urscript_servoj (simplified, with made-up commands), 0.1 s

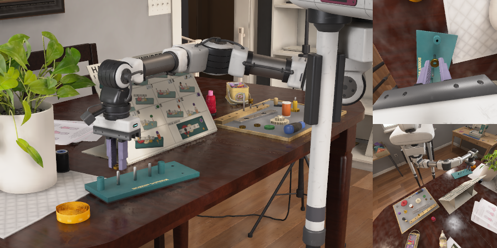R joints -54 101 -95 68 -79 89 -5, 267 635 74, 1 1 -100, 80 59 2, 21. Torso joints 659. Base. Camera -1139 999 583, 90 -35 -27, -37 -93 -1
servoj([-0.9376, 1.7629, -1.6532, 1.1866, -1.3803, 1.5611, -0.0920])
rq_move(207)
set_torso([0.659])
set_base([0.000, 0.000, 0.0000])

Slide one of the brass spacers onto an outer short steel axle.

servoj([-0.9367, 1.7549, -1.6577, 1.1902, -1.3853, 1.5528, -0.0903])
rq_move(255)
set_base([0.000, 0.000, 0.0001])
